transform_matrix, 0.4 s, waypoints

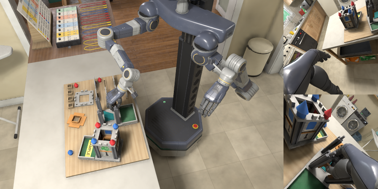R 554 18 131, 0 -2 -100, 95 -32 1, 2, tips 15 39 125, 21 56 125, 4 54 125, -13 50 122, -28 52 109. L 275 411 279, 0 0 -100, -100 0 0, 96, tips 15 12 123, 21 -106 124, 4 -106 125, -13 -107 122, -28 -104 102. Base. Camera 970 745 1219, -41 -49 -77, -74 67 -3
right matrix: 0.316 0.949 0.004 0.554 0.949 -0.316 -0.022 0.018 -0.019 0.011 -1.000 0.131; gripper: 0.002; thumb: 0.015 0.039 0.125; index: 0.021 0.056 0.125; middle: 0.004 0.054 0.125; ring: -0.013 0.050 0.122; little: -0.028 0.052 0.109
left matrix: 0.000 -1.000 -0.002 0.275 -1.000 0.000 -0.002 0.411 0.002 0.002 -1.000 0.279; gripper: 0.096; thumb: 0.015 0.012 0.123; index: 0.021 -0.106 0.124; middle: 0.004 -0.106 0.125; ring: -0.013 -0.107 0.122; little: -0.028 -0.104 0.102
base: 0.000 0.000 0.000

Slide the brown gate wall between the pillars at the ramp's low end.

right matrix: 0.324 0.946 0.015 0.554 0.946 -0.323 -0.021 0.018 -0.015 0.021 -1.000 0.102; gripper: 0.000; thumb: 0.014 0.052 0.120; index: 0.020 0.050 0.123; middle: 0.004 0.053 0.125; ring: -0.013 0.049 0.121; little: -0.027 0.053 0.110
left matrix: 0.000 -1.000 -0.001 0.275 -1.000 0.000 -0.001 0.411 0.001 0.001 -1.000 0.279
base: 0.000 0.001 0.000
